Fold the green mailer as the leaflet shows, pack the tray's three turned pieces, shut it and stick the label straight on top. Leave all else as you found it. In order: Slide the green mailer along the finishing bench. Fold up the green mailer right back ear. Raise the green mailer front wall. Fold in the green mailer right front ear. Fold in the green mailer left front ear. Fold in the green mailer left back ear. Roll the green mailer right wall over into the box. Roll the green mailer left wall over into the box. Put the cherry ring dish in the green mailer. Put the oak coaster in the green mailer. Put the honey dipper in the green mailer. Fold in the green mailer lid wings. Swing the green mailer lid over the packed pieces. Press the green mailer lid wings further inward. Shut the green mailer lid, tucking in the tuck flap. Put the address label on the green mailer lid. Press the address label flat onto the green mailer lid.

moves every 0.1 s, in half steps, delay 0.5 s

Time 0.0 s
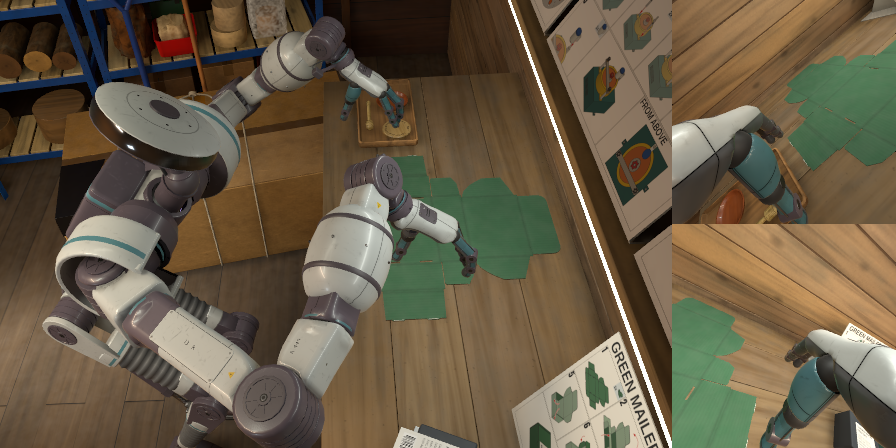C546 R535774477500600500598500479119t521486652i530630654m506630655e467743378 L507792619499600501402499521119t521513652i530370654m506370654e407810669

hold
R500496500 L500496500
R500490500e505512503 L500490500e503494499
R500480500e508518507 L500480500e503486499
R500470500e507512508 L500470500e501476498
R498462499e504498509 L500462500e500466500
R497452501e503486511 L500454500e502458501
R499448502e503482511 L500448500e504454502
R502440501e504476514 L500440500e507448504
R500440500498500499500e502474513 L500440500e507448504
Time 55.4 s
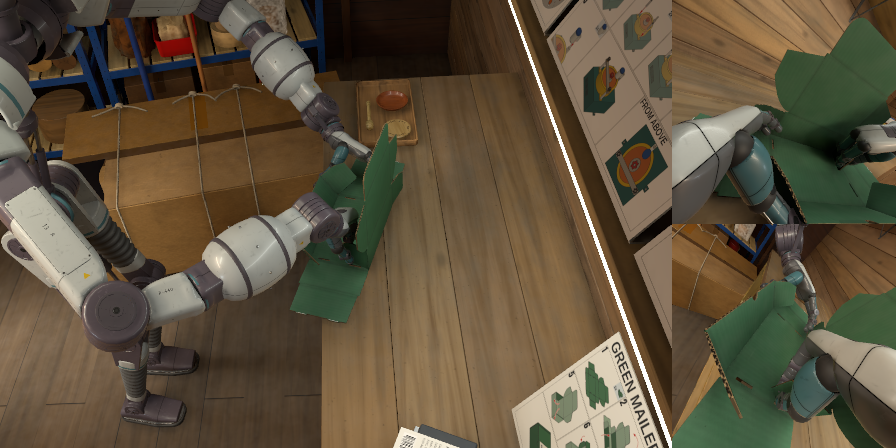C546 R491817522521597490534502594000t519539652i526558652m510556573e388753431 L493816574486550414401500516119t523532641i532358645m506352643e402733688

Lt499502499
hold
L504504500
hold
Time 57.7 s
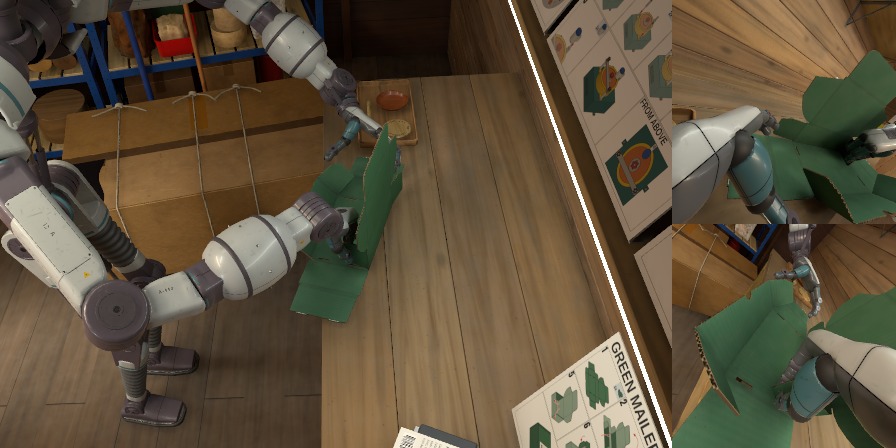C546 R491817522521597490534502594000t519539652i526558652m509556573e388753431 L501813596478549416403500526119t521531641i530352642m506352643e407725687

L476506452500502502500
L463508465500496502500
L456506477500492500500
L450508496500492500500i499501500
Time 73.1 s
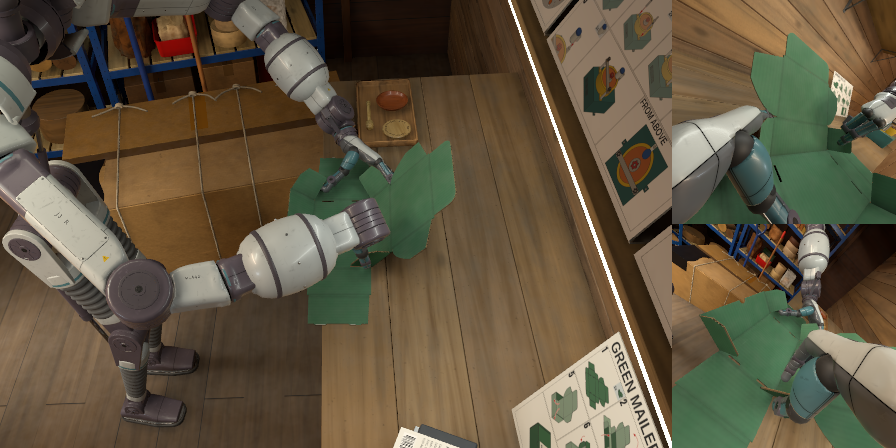C546 R500808511512599501492500600003t522541652i524575653m509554591e400747438 L498817569478550416403499524119t522532641i530353642m506352643e411729680

Rt500498500
hold
Li499500500
Rt500504500i501496500 Li499500499
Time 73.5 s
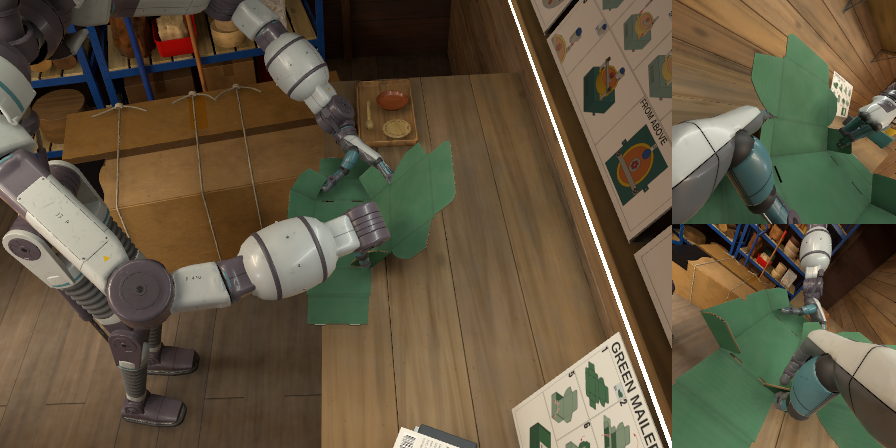C546 R500808511512599501492500600009t522537653i523579655m509554592e400747438 L498817569478550416403499524119t522532641i530353642m506352643e411729680

Rt500505500i501494500
Ri501494500
Rt500504500i501494500 Li501499500
Rt500504500i501494500
Rt500504500i500494500
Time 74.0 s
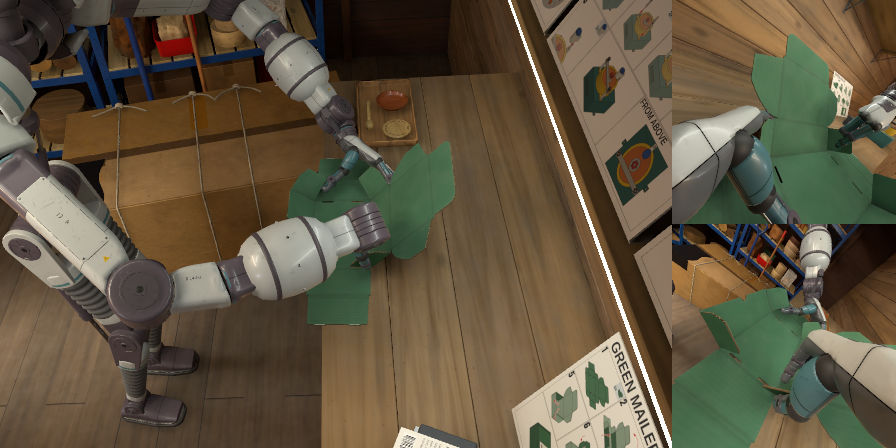C546 R500808511512599501492500600010t521536653i523580655m509554593e400747438 L498817569478550416403499524119t522532641i529353642m506352643e411729680

Rt500504500i500494500
Rt500504500i501495500
Rt500505500 Li501501500
Rt500506498i501492497
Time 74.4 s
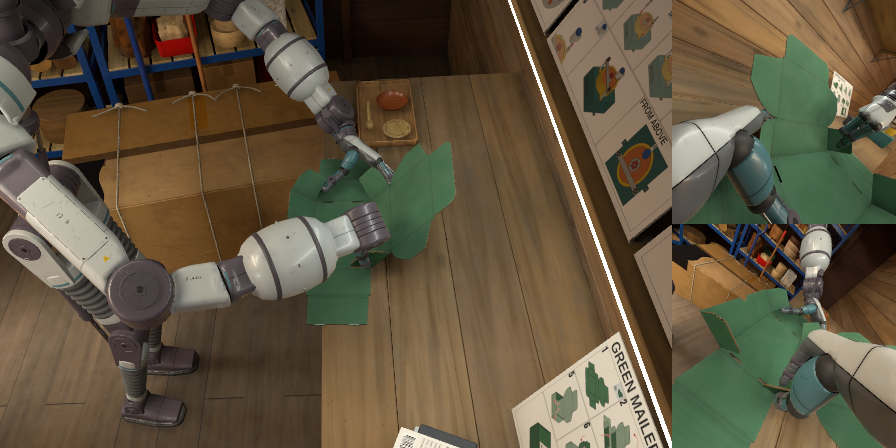C546 R500808511512599501492500600002t522541653i524573655m509554593e400747438 L498817569478550416403499524119t522532641i529352642m506352643e411729680

Rt502518493i503480492m500500497
Rt504529487i506469485m500499496
Rt504533485i507467483m500500496
Ri507467483m500500496
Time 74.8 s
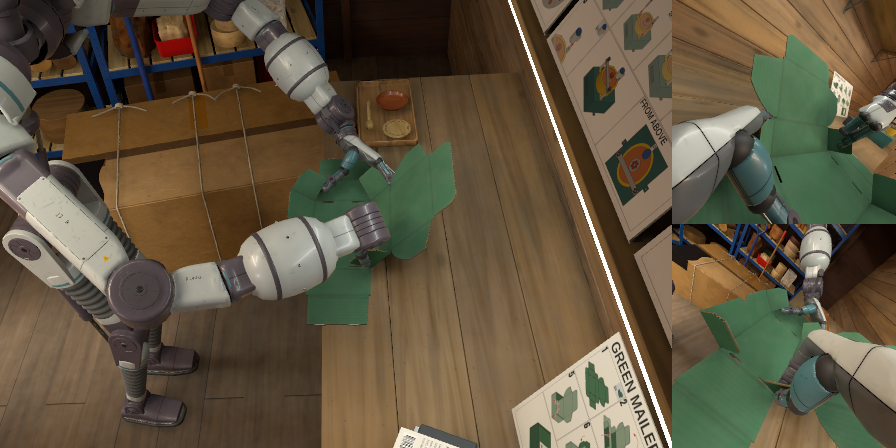C546 R500808511512599501492500600000t522545654i525567656m509554593e400747438 L498817569478550416403499524119t522532641i530352642m506352643e411729680

Rm500500496
Rm500500496
Rm500500496 Li500499500
R498500498
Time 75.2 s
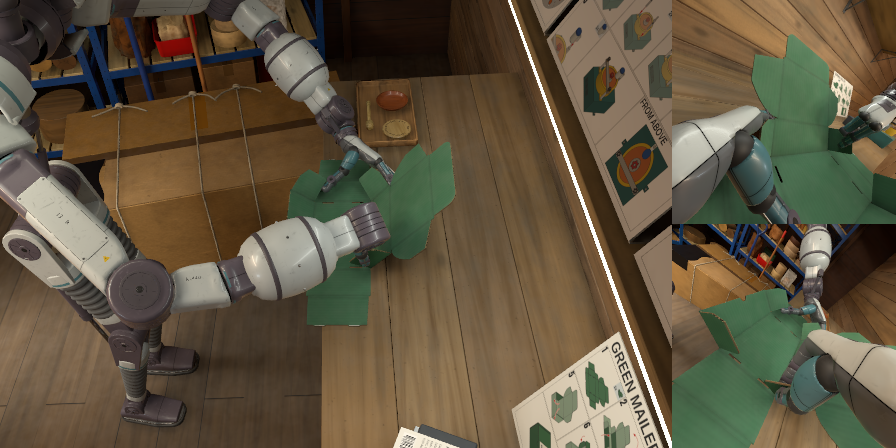C546 R500808511512599501492500600000t522547653i525564655m509554590e400747438 L498817569478550416403499524119t522532641i530353642m506352643e411729680

R490504499500502494500m500500496
R482506501499506488500
R476508504499506486500
R474510504499502488500m500501498
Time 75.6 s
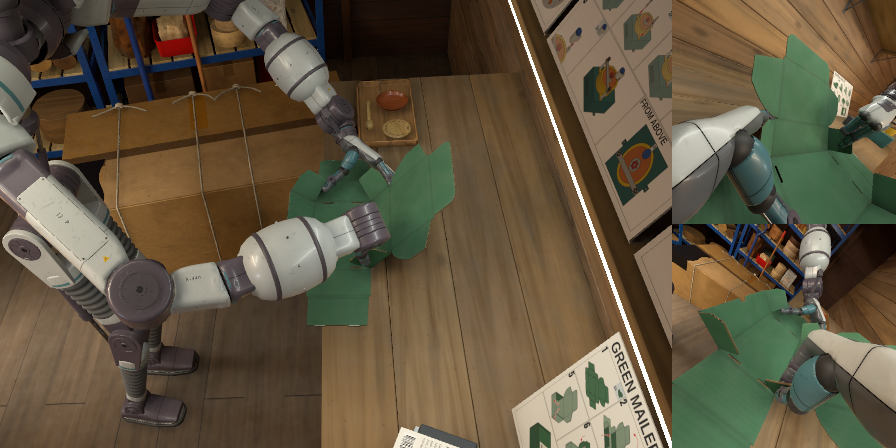C546 R500808511512599501492500600000t522548653i525565655m509554584e399747438 L498817569478550416403499524119t522532641i530353642m506352643e411729680

R476514504500502494500
R478518506
R480518505500502502500
R482520505500502504500
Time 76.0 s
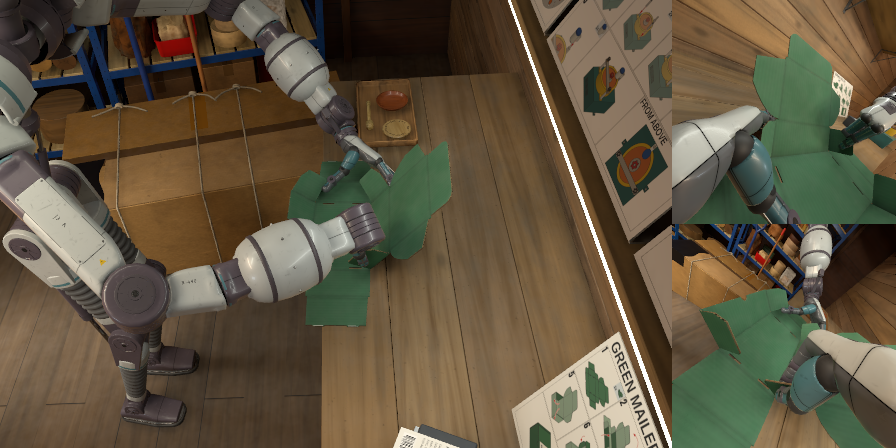C546 R498809511518598501495500600000t522548652i525565655m509554580e395748434 L498817569478550416403499525119t522532641i530352642m506352643e411729680

R484520503500502506500
R488518503499502508500
R492512503498500506500
hold
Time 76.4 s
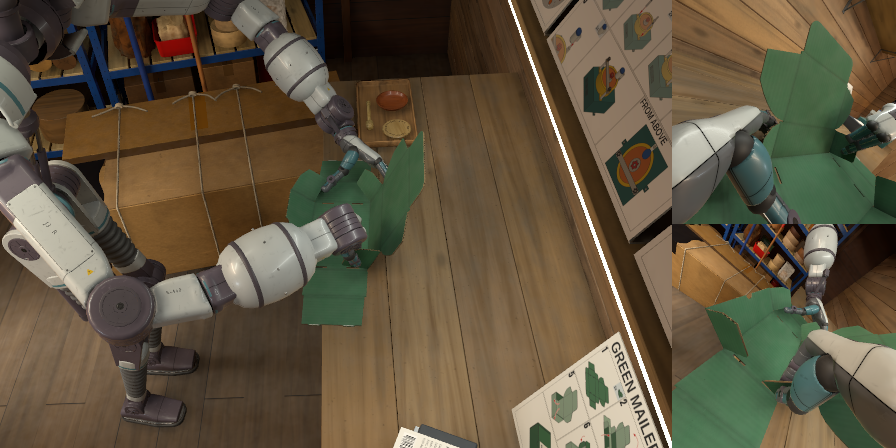C546 R494810512521598500497500600000t522548652i525565655m509555579e391750431 L498817569478550416403499525119t522532641i530352642m506352643e411729680

R498508500
Re504496500
hold
hold
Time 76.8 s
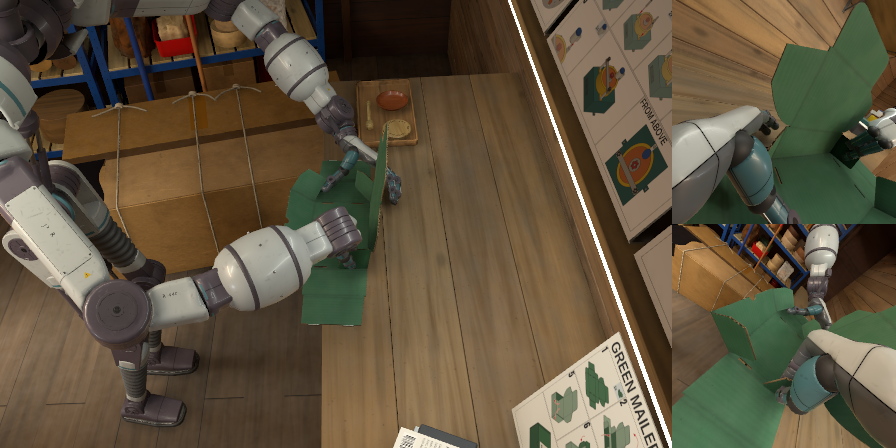C546 R491812512518598500498500600000t521548652i525565655m509555578e390751430 L498817569478550416403499525119t522532641i530352642m506352643e411729680

hold
R498510500
R498516500
R498522500
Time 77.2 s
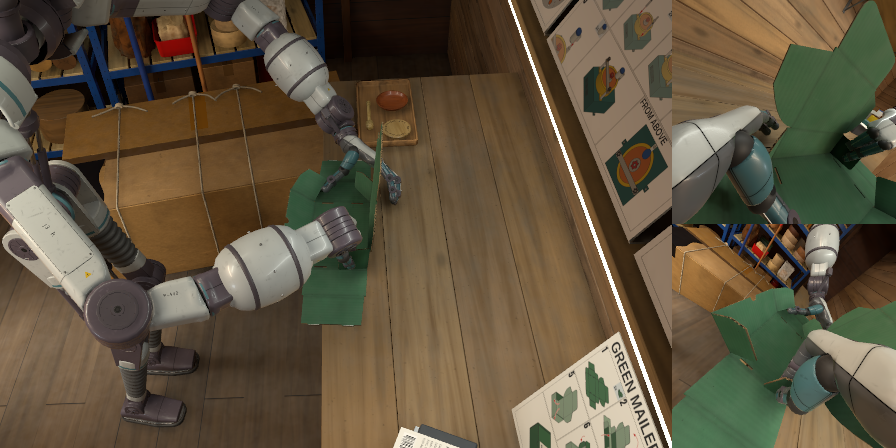C546 R491812512518598500498500600000t521548652i525564655m509555578e390750430 L498817569478550416403499525119t522532641i530352642m506352643e411729680

R498526500
R500530500
R502534500
R504534500
hold
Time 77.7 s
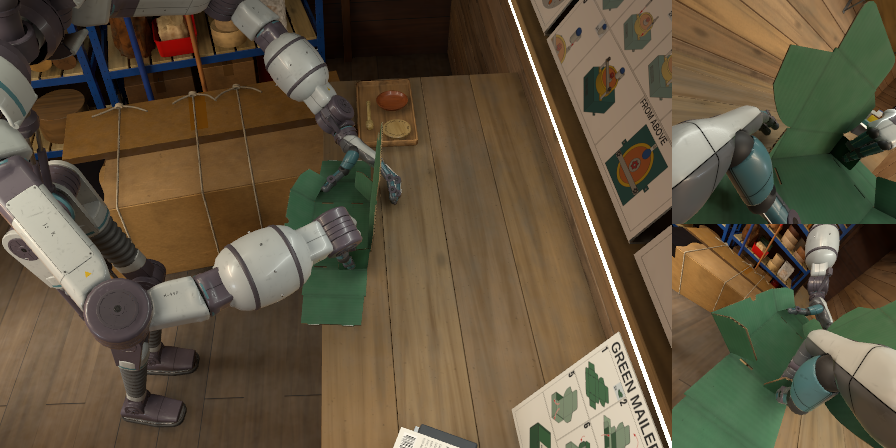C546 R491813512519598500498500600000t521548652i525564655m509555578e390750430 L498816569478550416403500525119t522532641i530352642m506352643e411729680

hold
R506530498
R506536498
R506540498
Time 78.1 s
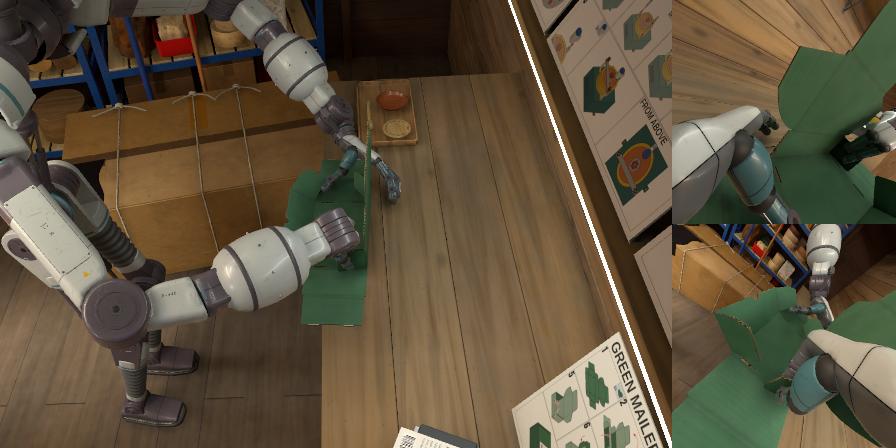C546 R490814512519598500498500600000t521547652i525564655m509556576e389751430 L497816569478550416403500525119t522532641i530352642m506352643e411729680

R506542498
R506544498
R506546498
Lt499499500
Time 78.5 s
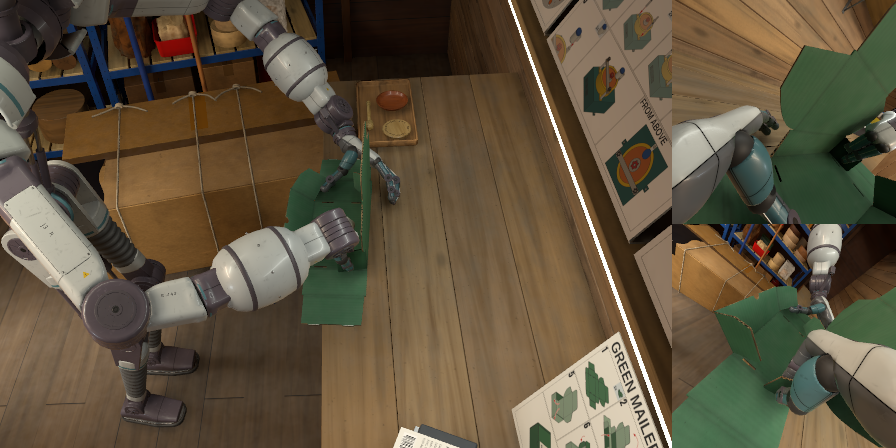C546 R490814512520598500498501600000t521547652i525563654m509556576e389751430 L497816569478550416403500525119t522532641i530352642m506352643e411729680

hold
hold
R506546496 L508500529500498500500
L507498562500494500500
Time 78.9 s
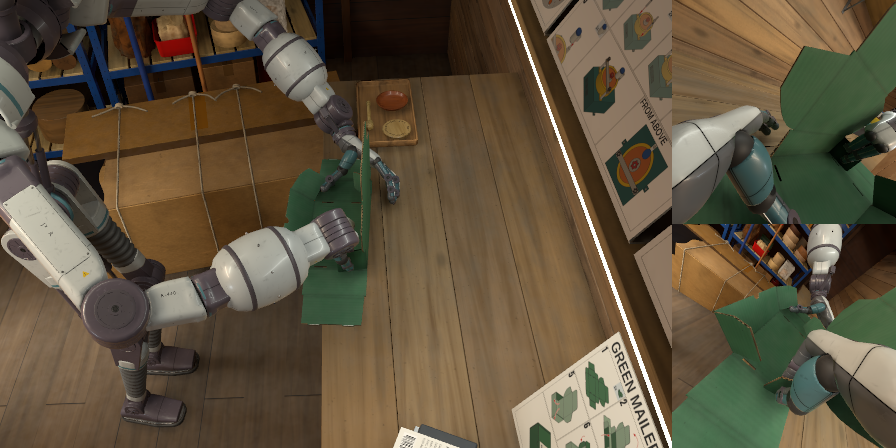C546 R490814513520598500498501600000t521547652i525563654m509556575e389751431 L497817569478550416403500525119t522532641i530352642m506352643e411729680

L500498584502488500500t500501500
L490496577500482500500
L477498562500474500500
L467500545500470500500t501501499
L466500523500472500500t501500500
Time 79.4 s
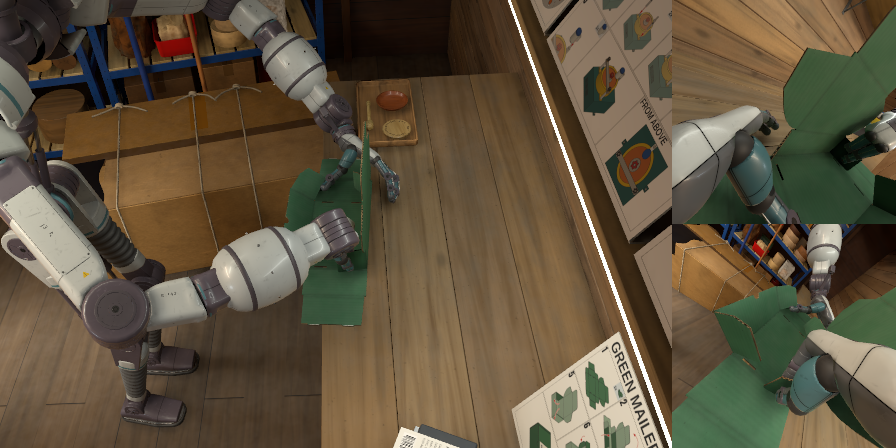C546 R490814513520598500498500600000t521547652i525563654m509556575e390751431 L497816575480550416403500523119t521531641i530352642m506352643e409729683

L472500504498476500500
L475502492498480500500
R506548496 L477504488500482500500
L475506488500482500500
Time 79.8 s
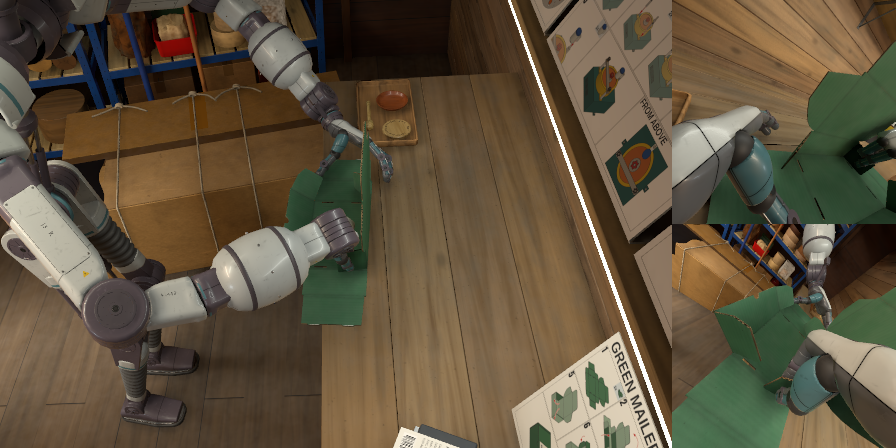C546 R490814513520598500498501600000t521547652i525563654m509556575e389751431 L492816588494550414400500507119t521532641i530352642m506352643e394732696

L471512482498482500500
L466518478498482500500e423580484
L468518468498484500500e436572479
L478514453500488500500e458564469
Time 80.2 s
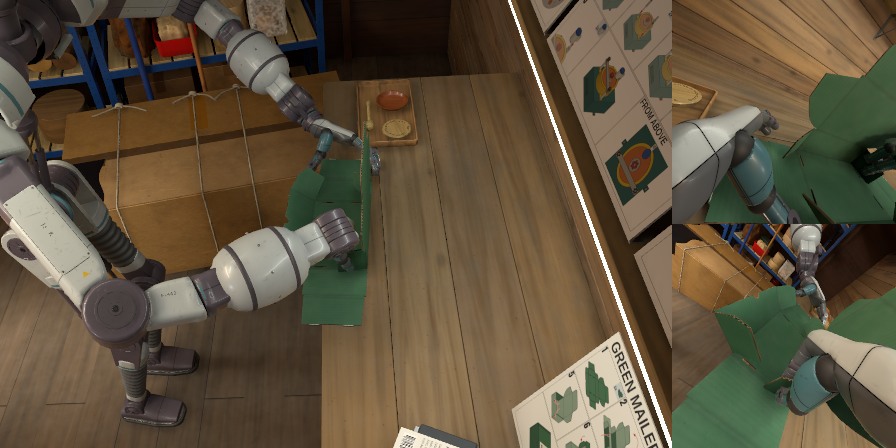C546 R490814513520598500498501600000t521547652i525563654m509556575e390751431 L485815588507551414400500492119t522532641i530352642m506352643e378744701

L489516439500492502500
L509506437
R504550496 L526504446
L541500465
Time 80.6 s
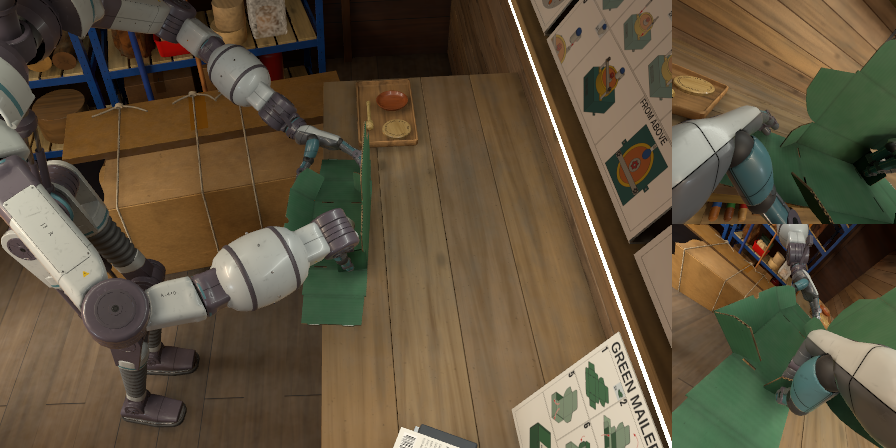C546 R490814513520598500498501600000t521547652i525563654m509556575e390751431 L477817584518550415402500479119t522532641i530352642m506352643e363759699

L551498480500502500500i500501500
L549498486500508500500
L541500483500514502500e573448505
L533500480500522502500e583430510
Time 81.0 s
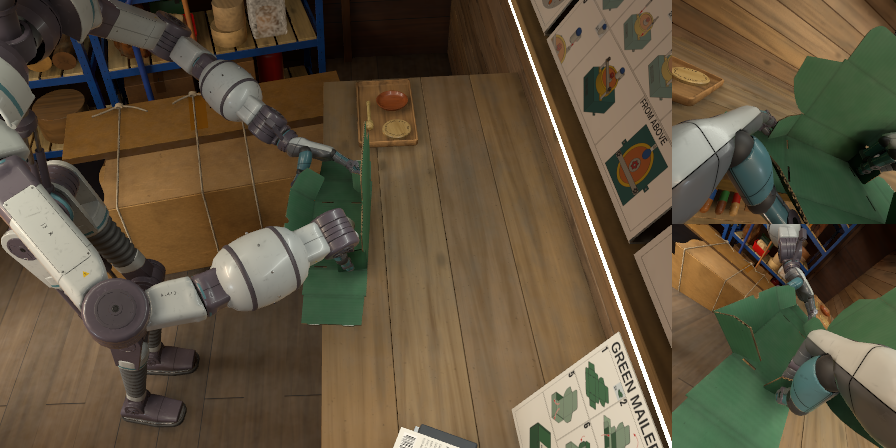C546 R490814513520598500498501600000t521547652i525563654m509556575e390751431 L479817573520550416403500477119t521532641i530352642m506352643e362769691

L524500478500526502500t501499500e587420508
L516502479500528502500e587414504
L511502485502528500500
L510504493502522502500
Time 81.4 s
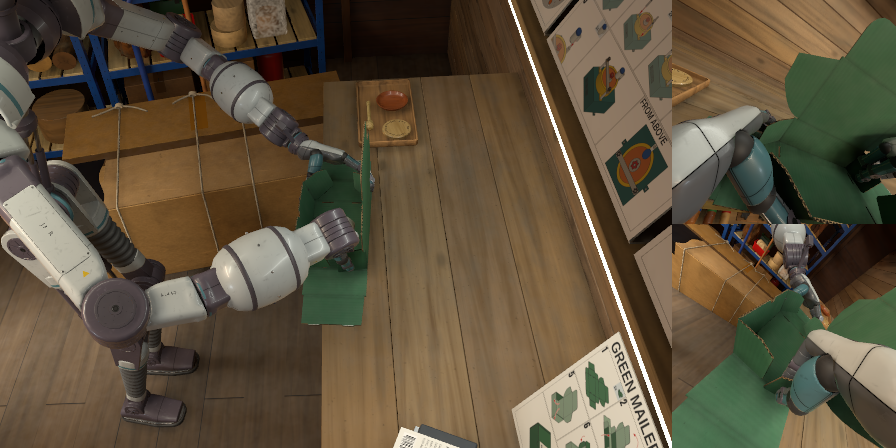C546 R490814513520598500498501600000t521547652i525563654m509556575e390751431 L485816570516550415402500482119t521532641i530353642m506352643e373764689

hold
Lt501501500
hold
hold
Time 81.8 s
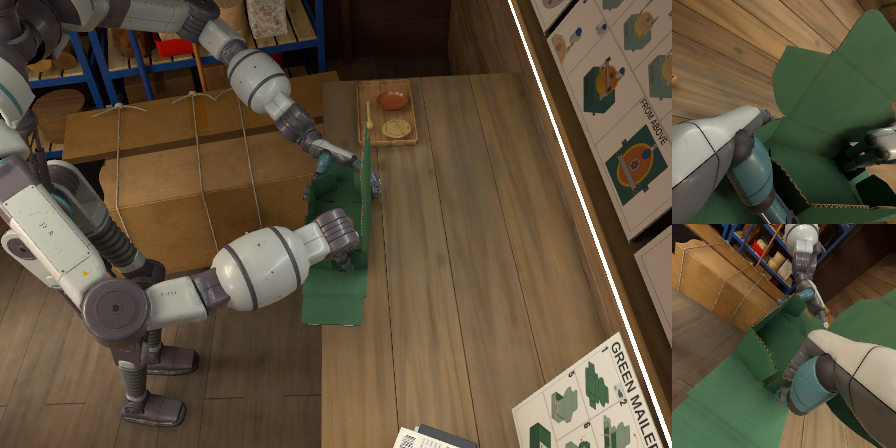C546 R491814513520598500498501600000t521547652i525563654m509556575e389751431 L486815567499549413400501501119t521531641i530353642m506352643e389748691

hold
Li499501502
L506506500
L508506505i499502502
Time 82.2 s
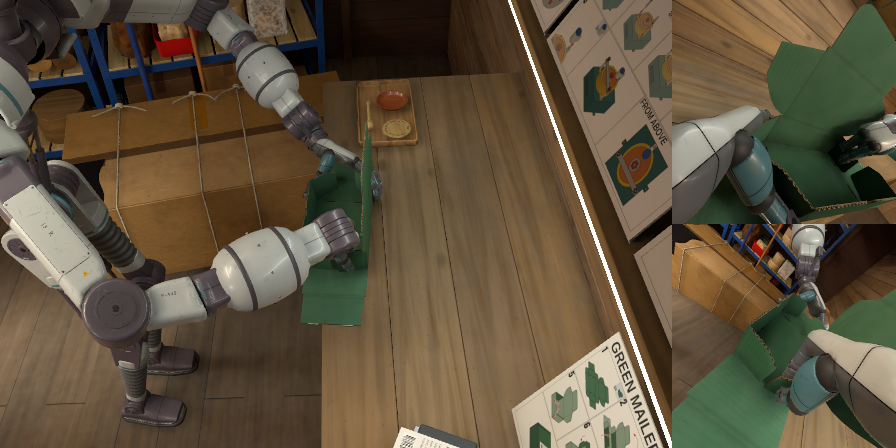C546 R491814513520598500498500600000t521547652i525563654m509556575e390751431 L486815567495550413400500506119t521532641i530352641m506352643e394742690

L510508505t501499500i500504502
L510506503i500504501
hold
hold
hold
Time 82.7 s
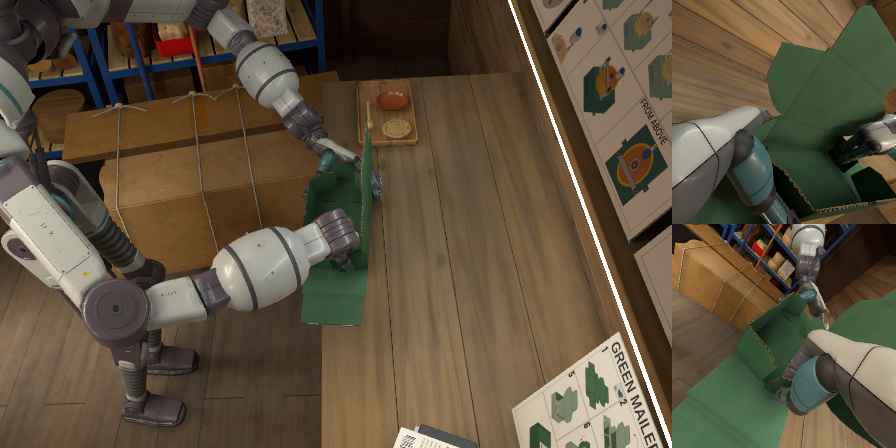C546 R491814513520598500498500600000t521547652i525563654m509556575e390751431 L486815568495550414400500506119t522533641i530351642m506352643e394742691

hold
R502502498t502517494i503483493m500500502
R498500498t499500500i500499500m500500501
R500502500t500499500i500500499
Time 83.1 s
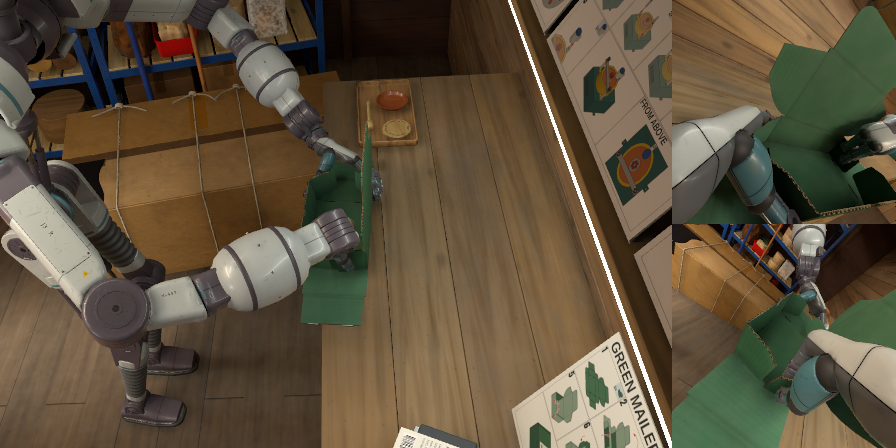C546 R491814513520598500498500600000t521547652i525563654m509556575e390751431 L486815568495550414400500506119t522532641i530353642m506352643e394741691

Ri500500499
Rt501500499i500501499 L494506500500500500500t501500500
Ri500501500 L494508500
Rt500496500i499506500m500500501
R498504500t500492500i498513500m500497505
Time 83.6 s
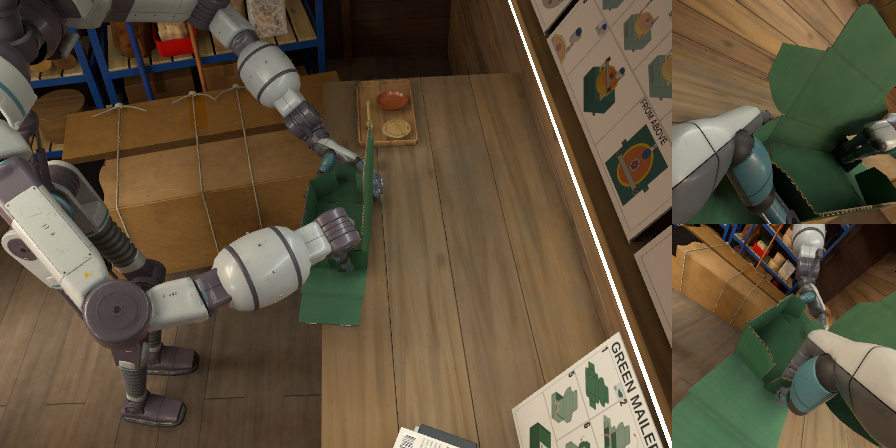C546 R491814512518598500498501600000t521545653i525564655m509556576e390751430 L488816568495550414400500506119t521532641i530353642m506352643e394741691

R498482498t500488500i498515500m500497509
R498456494t500489501i498514501m500501508
R499440492t501489501i499511501m500500506
R497444490500502502500t501490500i499510500m500500503
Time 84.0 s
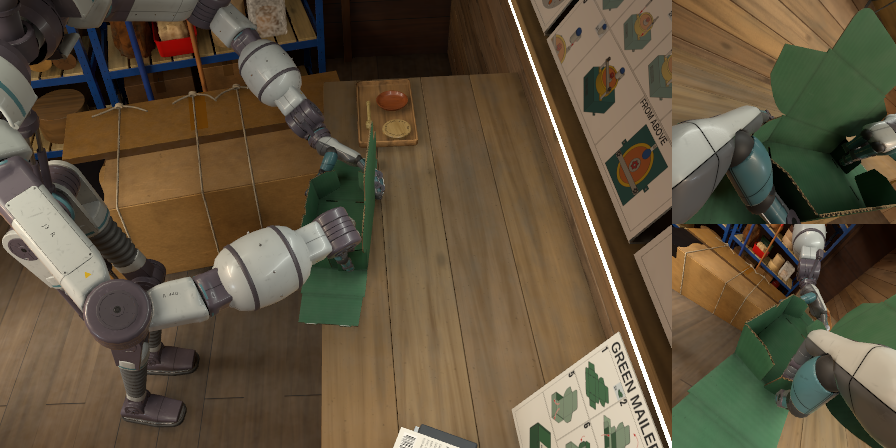C546 R490813512518598500498501600000t521543652i525566654m509556576e390751430 L488815568495550414400500507119t521532641i530352642m506352643e394741691

R495456488504516506500t501489500i499510500m500500503
R493472484509534509500t500489500i499511500m500500503e478488472
R490490479511546513500t499489500i499511500m500501505 Lt500499500
R490494477511552513500t500489500i500511500
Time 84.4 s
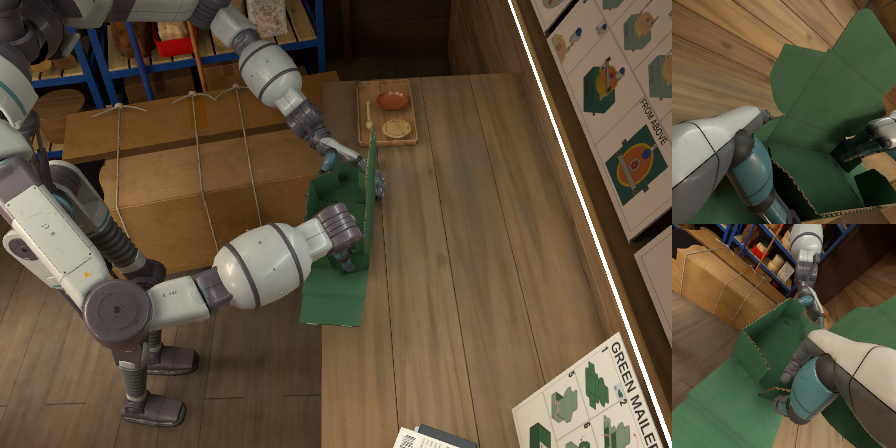C546 R490805511518598500498501600020t521529653i523585655m509554586e390748428 L488815568495550414400500506119t522532641i530352642m506352643e394741691

R488498475511554515500t500493500
R490500475513554513500t500498500m500500501 Lt501500500i500504502
R490502475513554513500
R488506479513554513500
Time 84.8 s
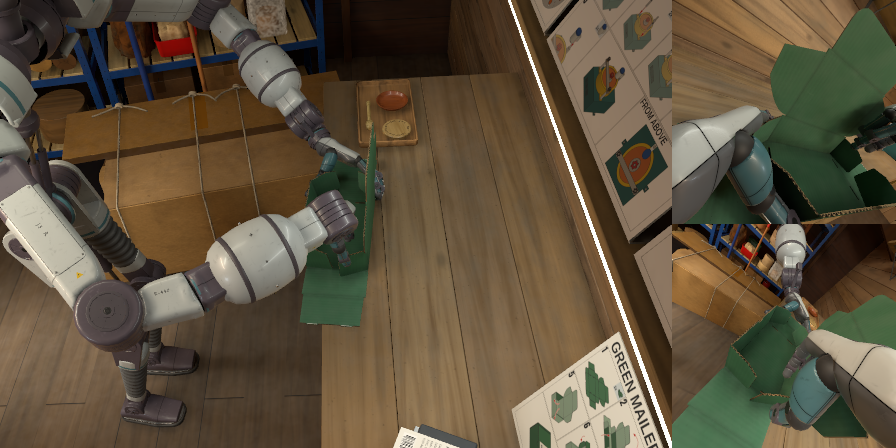C546 R490798509514599501513498599037t522517653i522596655m509554589e386745423 L488816568495550414400500506119t522532641i530352642m506352643e394741691

R488508479513554511500
R486510479515554507500 Lt501501500
R484514479514556503500
R485518481514556501500e446512476 Li500504502
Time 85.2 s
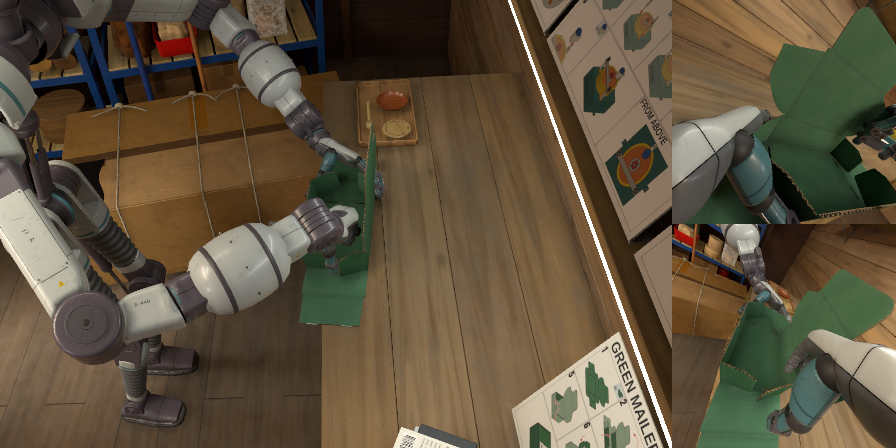C546 R487797504504600506553493585049t521510653i522605655m509555593e379745417 L488816568495550414400500506119t521531641i530352641m506352643e394741691

R485518481514556501500 Li500504502
R485520483514554501500
R485526489514554499500 Lt500499500
R488530497514554497500 Lt499499500
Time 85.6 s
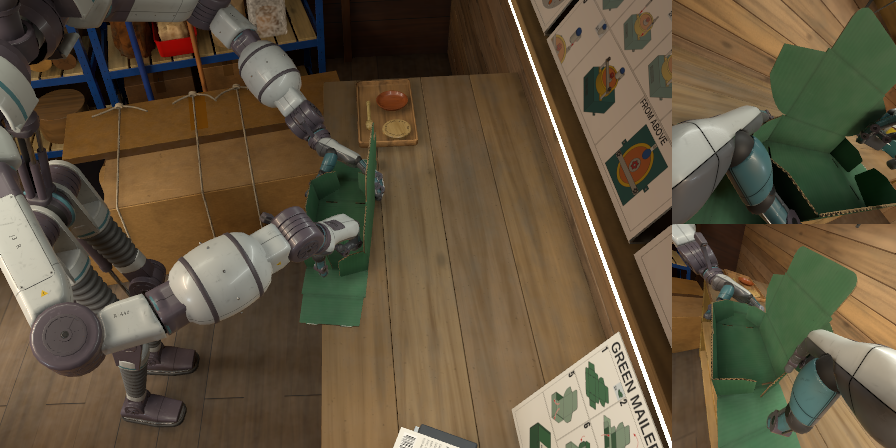C546 R485798500501599513578491562049t521510653i522605655m509554593e370747412 L488816568494550414400500506119t522532641i530352642m506352643e394741691

R488532505510550497500
R493530509506542498500
R497520508502526498500 Li500504502
R498512504
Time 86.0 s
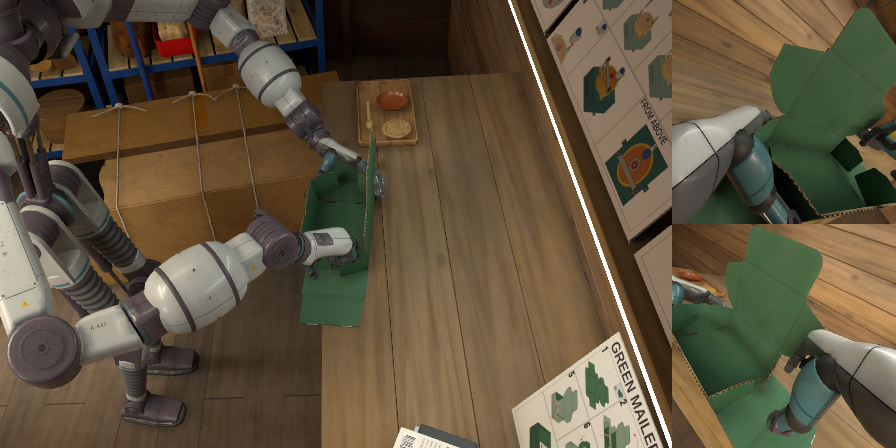C546 R482801497508597523597487522049t521510653i522605655m509554593e360752410 L488816568495550414400500506119t522532641i530353642m506352643e394741691

hold
hold
hold
hold
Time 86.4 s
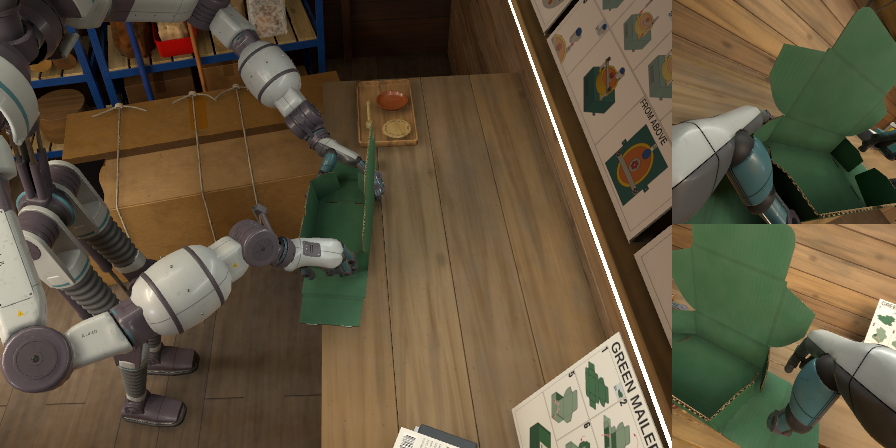C546 R481806498516595525599485493049t521510653i522605655m509554593e354762415 L487816568495550414400500506119t521532641i530353642m506352643e394741691

hold
R498504500
hold
R498504500
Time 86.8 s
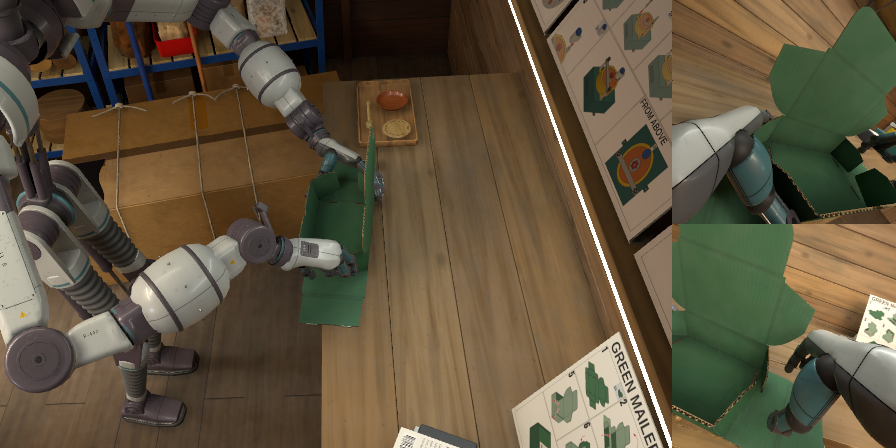C546 R481806498517595525599485492049t521510653i522605655m509554593e354763416 L488816568495550414400500506119t521532641i530353642m506352643e394741691

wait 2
R499500514500504498500
R498498530500506496500 Lt501499501
R499500544
R503500546500502498500
R505500546 Lt501499500
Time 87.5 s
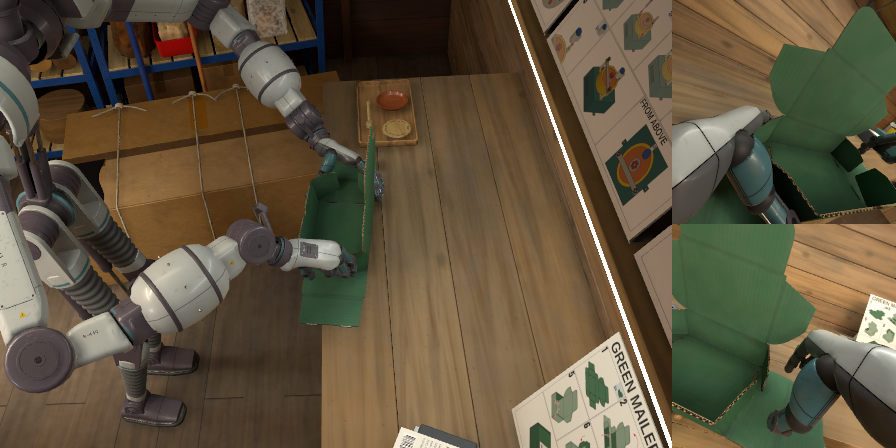C546 R481807498517595525599485492049t521510653i522605655m509554593e354763416 L488816568495550414400500506119t521532641i530353642m506352643e394741691

R505500544
R505500542 Lt500499500
R505502542t501499500i500501500e520512525
R505500538i500502500e520510523
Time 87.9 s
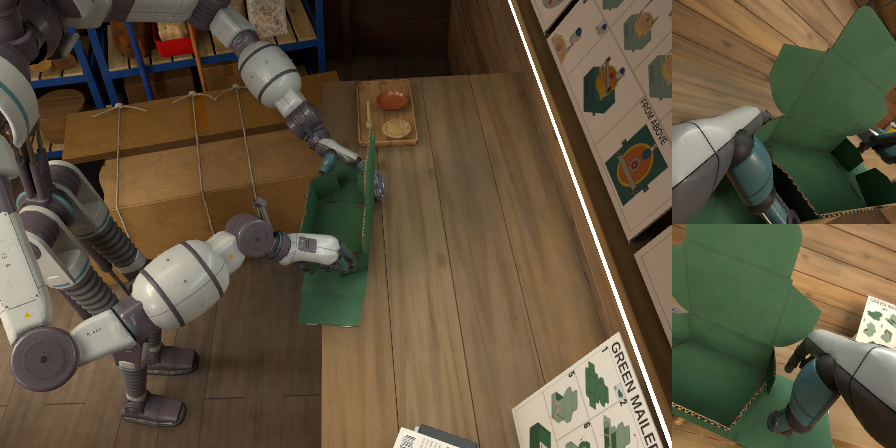C546 R481807504519595524598483490049t521510653i522605655m509554593e355768421 L487816568495550414400500506119t522532641i530353642m506352643e394741691

R505500536t501498500i500502500e518512523
R503502536t501496500i500504500e514514523 Lt500501500
R503502534 Li501503502
R502500530t502493500i500507500
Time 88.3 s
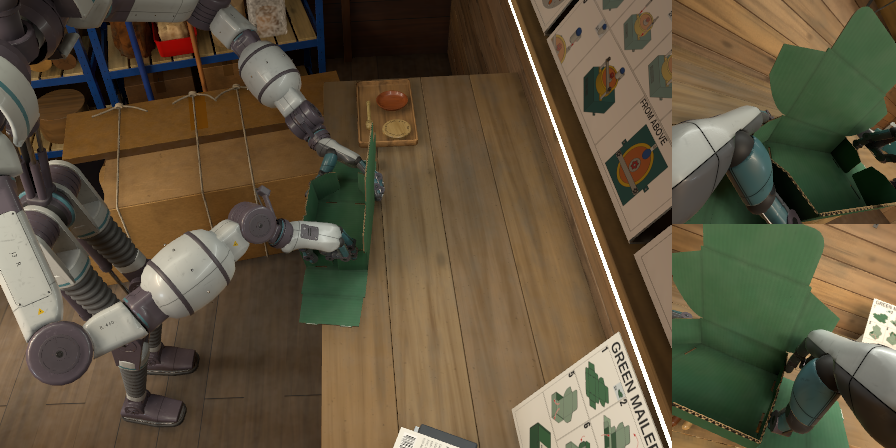C546 R482807513519595524598483489049t520510653i521605655m509554593e359772426 L488816568495550414400500506119t522531641i530353642m506352643e394741691

R502502526t502495500i500505499 Li501504502
R502500524t502493500i501507499 Li501505502
R503498518t502494499i501506499 Lt501500500i501506502
R501500512t501495500i501506500 Li500505502
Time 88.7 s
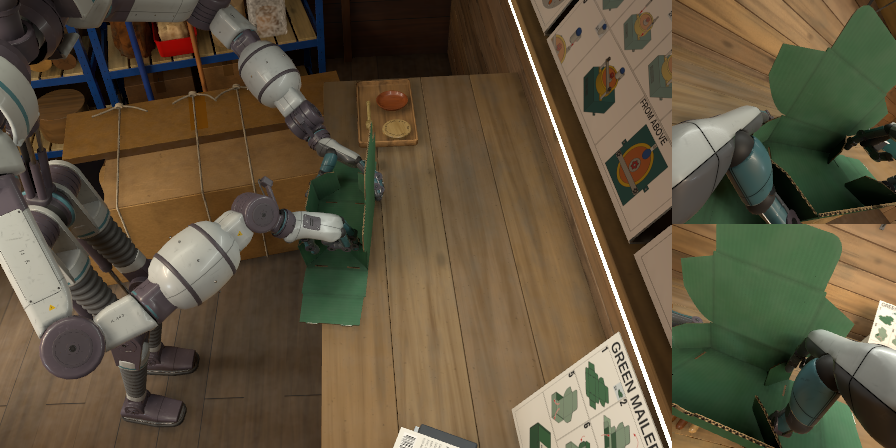C546 R483806519519595524598483490052t520508653i521608655m509554593e362774431 L488816568495550414400500506119t521531641i529352642m506352643e394741691

R501500508t501497500 Lt501499500
Rt500498500i500501500 Li499505502
R500500498t500504501i500494501 Lt501499500
R499502484t499513501i500486501m500500497
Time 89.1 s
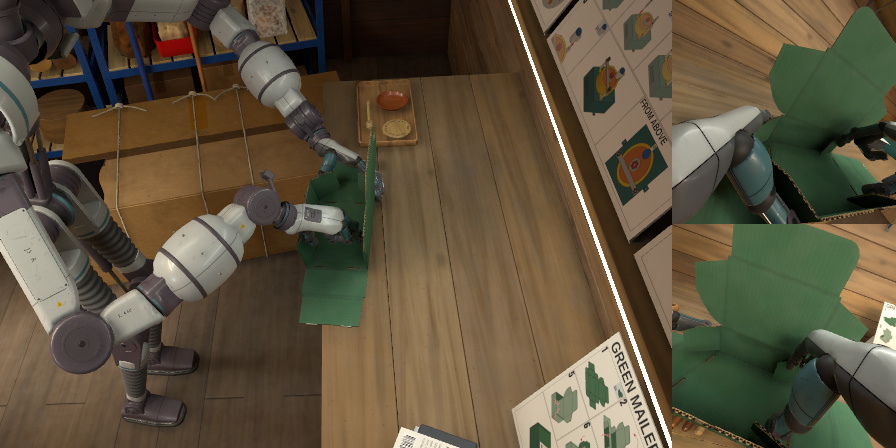C546 R483806525519595524598483490063t522501653i521615654m509554593e364776434 L487816568494550414400500506119t521533641i531352642m506352643e394741691

R496502468t500521501i501479501m500499496
R495500460t500520500i501481500m500500496
R495500458t500508499i500494500m500500496 Li499504503
R495500466t500496499i500506500m500500496
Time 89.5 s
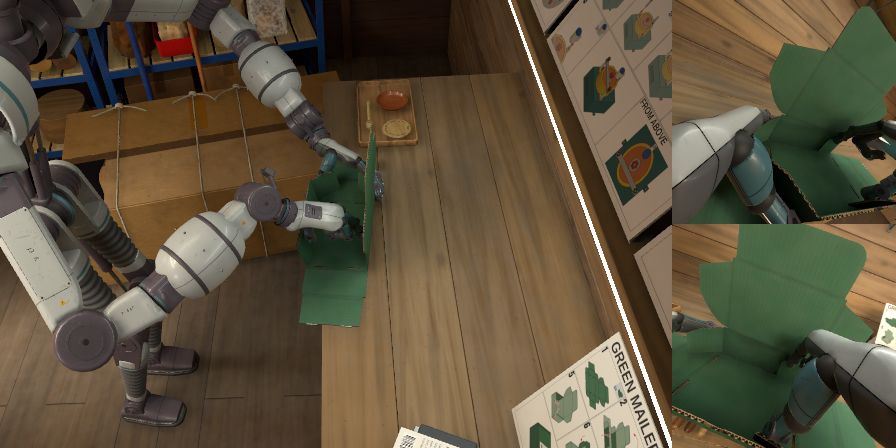C546 R483806526519595524598483490067t522499653i522617654m509554593e364776435 L487816568494550414400500506119t522532641i530353641m506352643e394741691

R496502472t499490500i499511500m500500496
R498500478t499489500i499510500m500500496e495488480 Li500505502
R499500482t500491500i500508500m500500496
R499500482t500493500i500506500m500501498
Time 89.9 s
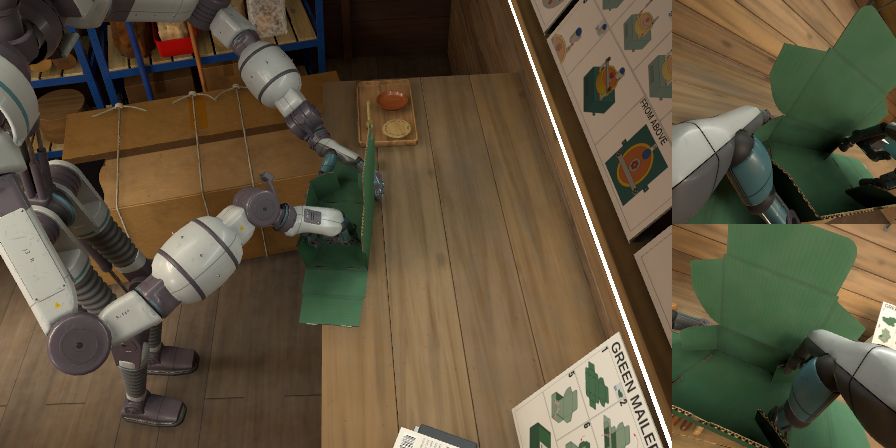C546 R483806520520595524598483489033t522521654i523594655m509554588e361774430 L487816568494550414400500506119t521532641i530353642m506352643e394741691

R499500484t500495500i500505500m500500501
R499500484m500500504
R497500484t501498499i500503499m500500505
R499500484t501498499m500500504
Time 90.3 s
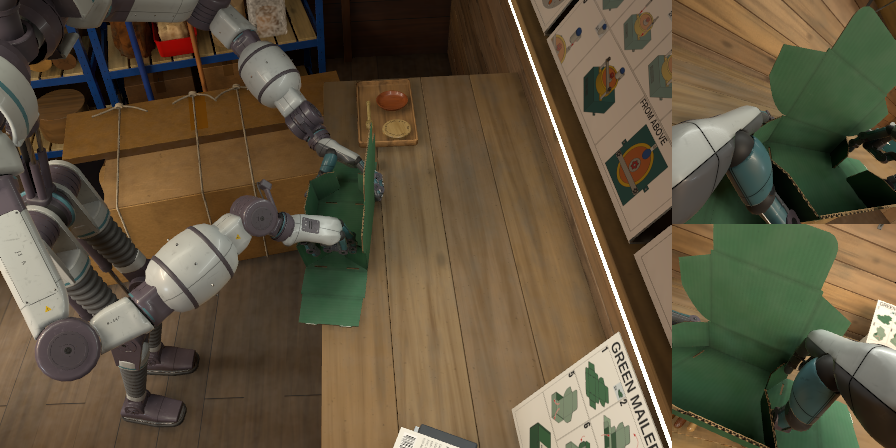C546 R482807514519595524598483490048t521511654i521605655m509554583e359772426 L487816568495550414400500506119t521532641i529353642m506352643e394742691

R499500484t500497499i500503499m500500507 Li500503501
R499500490t500497500m500500506
hold
hold
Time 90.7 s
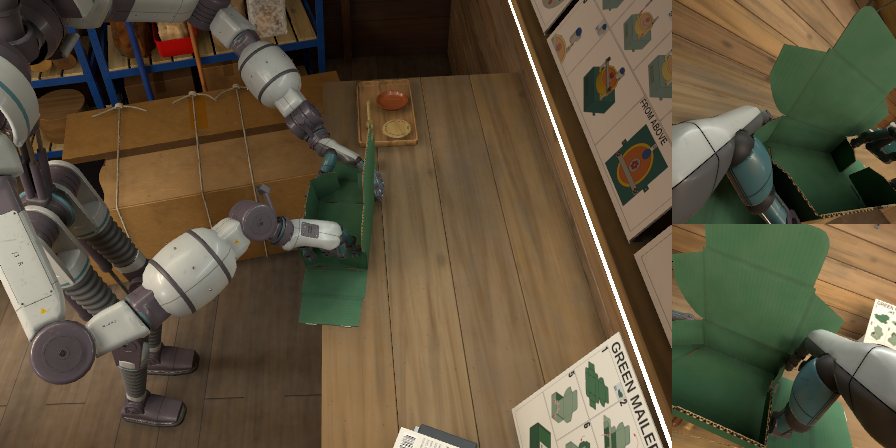C546 R482807511519595524598483490057t521505654i521611655m509554584e358771424 L487816568495550414400500506119t521532641i530353642m506352643e394741691

hold
hold
hold
hold
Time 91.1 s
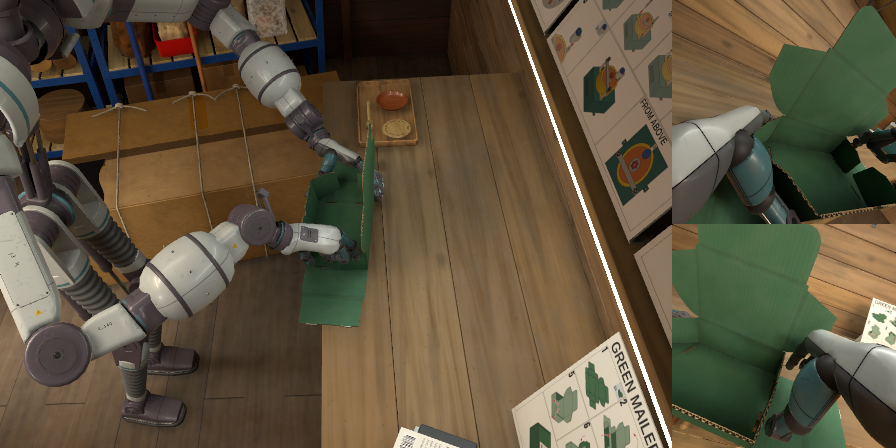C546 R481807509519595524598483490062t521502653i521614654m509554592e357770423 L487816568494550414400500506119t521532641i530353642m506352643e394741691

R500498500 Li500503502
hold
Li500503502
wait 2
R484500469502486502500t500498500i500502500 Li500502501m500502500
R467500438504472504500t500494500i500506500 Lt500492504i500506503m500504501
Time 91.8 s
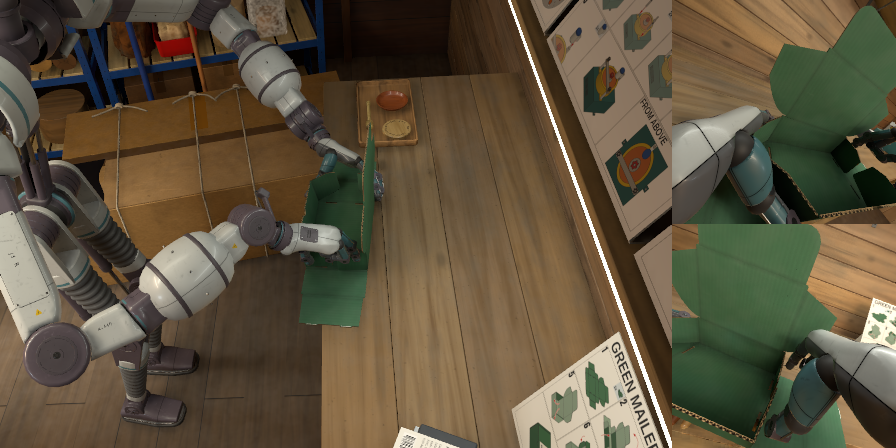C546 R481806509519595524598483490062t522502653i521614654m509555593e357770423 L488816568494550414400500506119t521532641i530353642m506352643e394741691

R455498407504462504500t500491500i500509500 Lt500485507i500511505m500506502
R449498402506458504500t500493500i500507500 Lt501479509i499515506m500507503
R455500405506460504500 Lt501483507m500506502
R464504414506462506500 Lt500488504m500505501
R470508424506462506500 Lt500491503i500509504m500503501
